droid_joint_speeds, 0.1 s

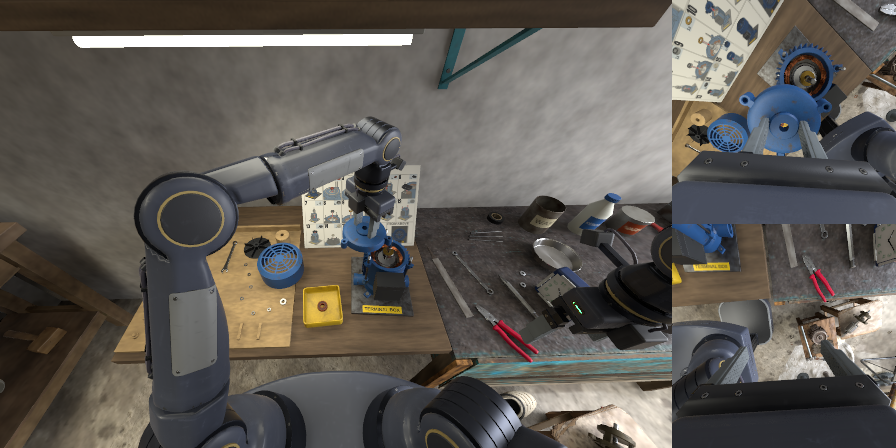R joints -28 -40 -24 114 -36 104 1, 173 -381 1172, 0 0 -100, 0 -100 0, 104. L joints -33 44 18 66 -25 88 -3, 442 -87 1151, -1 0 -100, -83 -55 0, 43. Torso joints 561. Base. Camera 52 -4 1575, 69 -2 -73, -3 -100 0

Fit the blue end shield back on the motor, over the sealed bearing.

[0.00, 0.00, 0.01, 0.00, 0.00, 0.00, 0.01, 0.05, -0.30, 0.51, 0.05, -0.72, -0.09, 0.25, -0.25, 0.70, 0.000, 0.000, 0.000, 0.00]
